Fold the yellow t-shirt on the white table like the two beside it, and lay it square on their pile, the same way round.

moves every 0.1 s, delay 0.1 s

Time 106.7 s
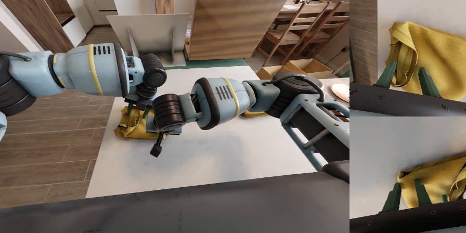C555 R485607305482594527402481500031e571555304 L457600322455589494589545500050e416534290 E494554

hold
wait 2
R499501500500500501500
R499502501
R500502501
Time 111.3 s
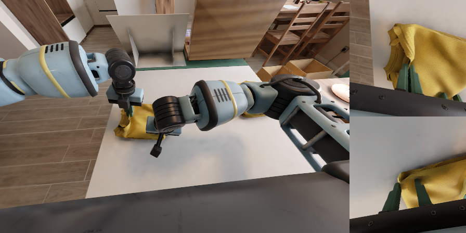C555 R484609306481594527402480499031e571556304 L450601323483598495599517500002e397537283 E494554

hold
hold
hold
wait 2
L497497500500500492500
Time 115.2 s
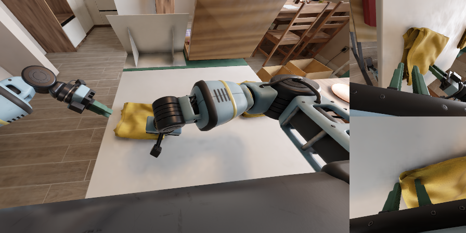C555 R484609306481594528402481499031e571557304 L430599322567574495574433500019e367554253 E494554

L501486502500500508500
L501490502500500506500
L500497500500500502503
L500500500
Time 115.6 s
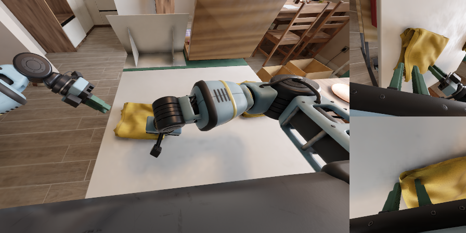C555 R484609306481594528402480499031e571556304 L429594323559580495580441501019e367549255 E494554

hold
hold
hold
L506494502500500503500
L512488505500500506503
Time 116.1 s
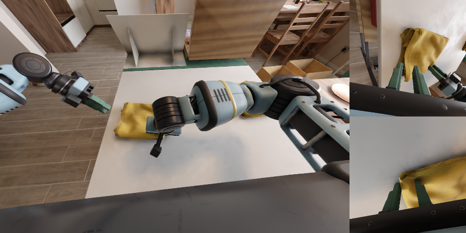C555 R484609306481594528402481499031e571556304 L430594323560580495580440501022e367549255 E494554

L516485506500500508500
L516486506500500509500
L518487507500500509500
L520489508500500510504
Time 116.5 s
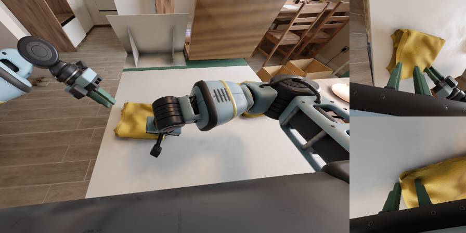C555 R484609306481594528402481499031e571556304 L436588325550586495586450501025e371545261 E494554

L522491509500501510500e520484522
L524493509500501510500
L525496509500500511500
L526500509500500512500
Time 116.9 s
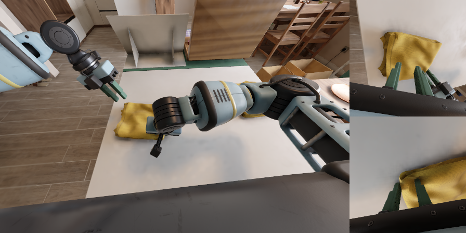C555 R484609306481594528402481499031e571557304 L447584330535594495594465500029e380539271 E494554

L527503508500500513500
L528505507500500514500
L528508506500500514500
L529511505500500513500e540491520
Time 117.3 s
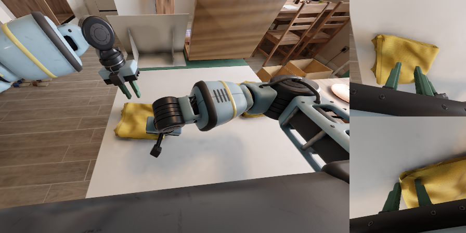C555 R484609306481594528402481499031e571557304 L459585333515599494599485500029e394535281 E494554

L529513504500500512500
R500502500 L529515503501500512500
L527516502501500511500
L526517501500500510500
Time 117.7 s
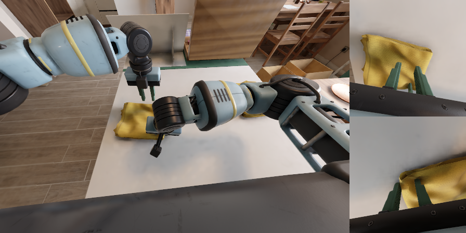C555 R484609306481594528402481499031e571557304 L472591335496600495600504500029e412533289 E494554

L524518501500500510500
L522516501500500508500
L513510501500500504500
hold
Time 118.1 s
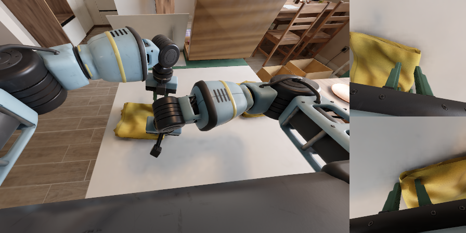C555 R484609306481594528402481499031e571557304 L481598335484598494599516500029e429536293 E494554

L499500500
hold
hold
L503507501500500501500
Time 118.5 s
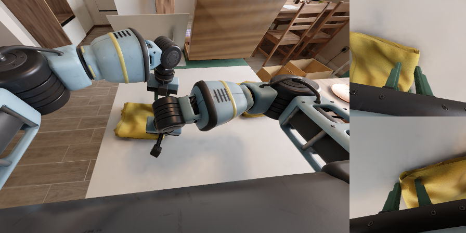C555 R484609306481594528402481499031e571557304 L482598335483598494599517500029e430536293 E494554

L505513502
L506515502501500501500e509505501
L505514501501500501500e508505501
L503512501e506506501
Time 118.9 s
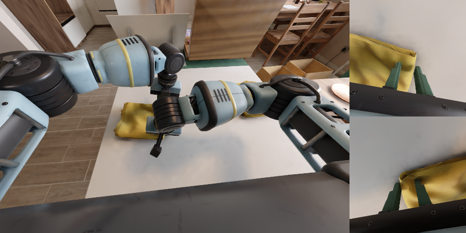C555 R484609306481594528402480499031e571556304 L484603336481598495598519500029e433538293 E494554

L501511501e502506500
L499509500e501505501
L499509500e500503500
hold
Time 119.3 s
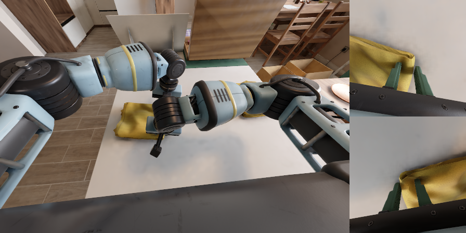C555 R484609306481594528402481499031e571556304 L484608336481598495598519500029e435540293 E494554

L500502500
hold
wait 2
L500501500
L499503500
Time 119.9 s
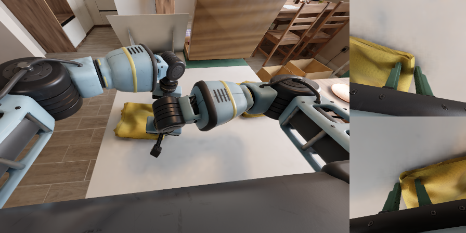C555 R484609306481594528402480499031e571557304 L484609336481598495598519500029e435541293 E494554

L499504500499499500500
L499504500
L500504500
L500505501
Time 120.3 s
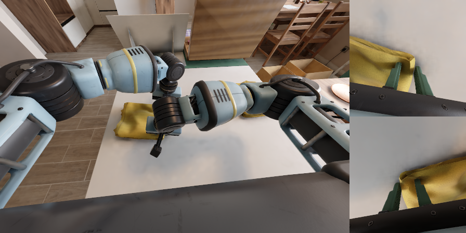C555 R484609306481594528402480499031e571557304 L484610336481598494598519501029e435542293 E494554

hold
L500500500
hold
hold
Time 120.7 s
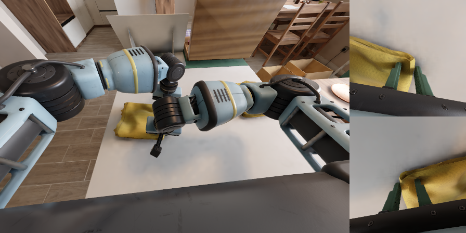C555 R484609306481594528402481499031e571557304 L484610336481598494598519501029e435542293 E494554

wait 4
R500503500 L499502500
hold
hold
R500503500500500500492 L499503501500500500494
R499503500
R498503500500500500490 L498502500500500500492
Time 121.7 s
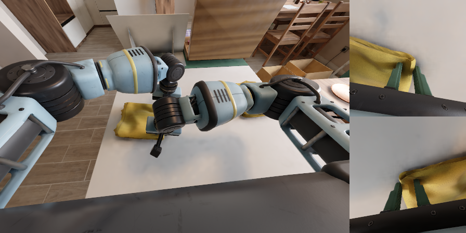C555 R484609306481594528402480499024e571557304 L484611336481598495598519501024e435542293 E494554

R498503500500500499496 L498503500
R499503500499500499495 L498503500500500500495
R498503500 L498503500
R498503501500500499493 L498503500499500499494
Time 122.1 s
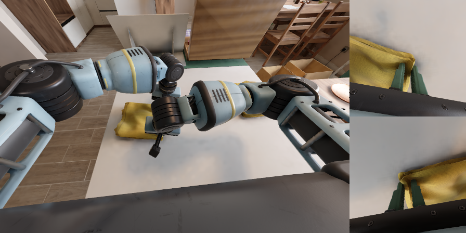C555 R483609306481594528402480499015e570557304 L483610336480598495598520501015e434542293 E494554

R498503501 L497503500
R499504501500500500496 L497503501500500500494
R499503501 L498503501500500500494
R498504501 L497504501
